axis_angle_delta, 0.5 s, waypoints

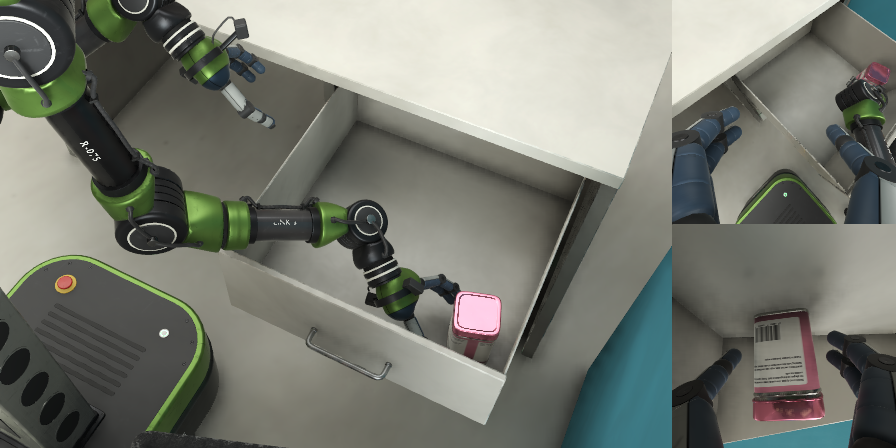R 292 -698 56, 18 -76 -63, 97 23 1, 94, tips 0 -56 145, 12 55 147, -12 55 147. L 383 -299 342, 41 -46 -79, -74 -67 0, 94, tips 0 56 146, 12 -56 146, -12 -55 147. Camera -309 -800 1213, 50 26 -83, 46 -89 -1

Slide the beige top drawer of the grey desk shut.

right position: -1.0 2.4 12.4; rotation: 0.56 0.06 0.82 7.1; gripper: 9.5; thumb: 0.0 0.0 -0.1; middle: 0.0 0.0 0.0
left position: 0.0 0.0 0.0; thumb: 0.0 0.0 0.0; index: 0.0 0.0 0.0; middle: 0.0 0.0 0.0
